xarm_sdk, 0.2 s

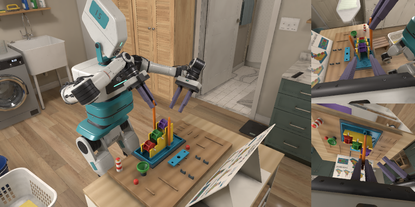R 398 -36 263, 61 5 -79, -1 100 5, 13. L 463 73 208, -9 -70 -71, -99 12 1, 48. Camera 987 -792 832, -52 69 -51, 81 59 -3
right.set_servo_cartesian([398.5, -36.1, 262.6, 176.2, 37.9, 178.3])
right.set_gripper_position(85)
left.set_servo_cartesian([463.3, 73.1, 208.5, 179.6, -44.7, -96.5])
left.set_gripper_position(321)

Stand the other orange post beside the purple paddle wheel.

right.set_servo_cartesian([397.4, -31.8, 245.4, 179.4, 39.3, 182.2])
right.set_gripper_position(0)
left.set_servo_cartesian([463.1, 73.1, 208.6, 179.5, -44.7, -96.6])
